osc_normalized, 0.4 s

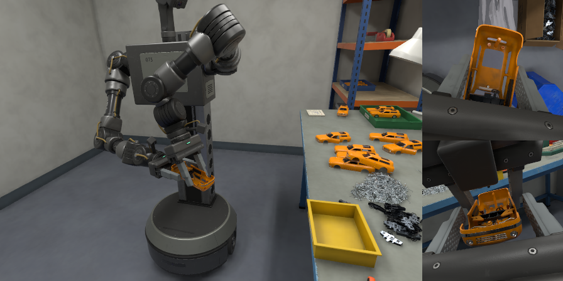R 502 241 69, 37 93 3, 93 -37 0, 76. L 517 279 59, 16 40 -90, 93 -37 0, 55. Camera 1103 530 424, -88 -30 -36, -30 95 -5

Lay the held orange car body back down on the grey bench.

[-0.078, -0.197, -0.008, 0.000, 0.000, 0.000, -0.45, 0.000, 0.000, 0.000, 0.000, 0.000, 0.000, 0.18]
